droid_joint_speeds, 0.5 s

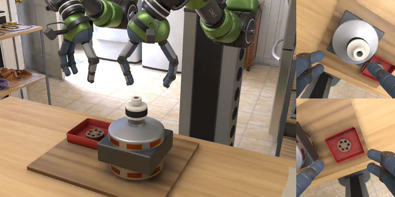R joints -8 28 89 38 -100 122, 623 -75 218, 0 0 -100, -18 -98 0, 65, tips 0 -42 145, 12 41 146, -12 40 146. L joints -3 26 98 32 -98 135, 626 137 245, 0 1 -100, 51 -86 -1, 66, tips 0 42 146, 12 -41 146, -12 -41 147. Torso joints 747. Base. Camera 1234 519 504, -78 -49 -39, -54 84 1

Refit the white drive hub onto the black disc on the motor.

[0.00, 0.00, -0.01, 0.00, 0.00, 0.00, 0.48, 0.000, 0.000, 0.000, 0.000, 0.000, 0.000, 0.000, 0.000, 0.000, 0.21, -0.14, 0.33, 0.12, -0.25, -0.03, 0.47, 0.000, 0.000, 0.000, 0.000, 0.000, 0.000, 0.000, 0.000, 0.000, 0.000, 0.000, 0.000, 0.000]
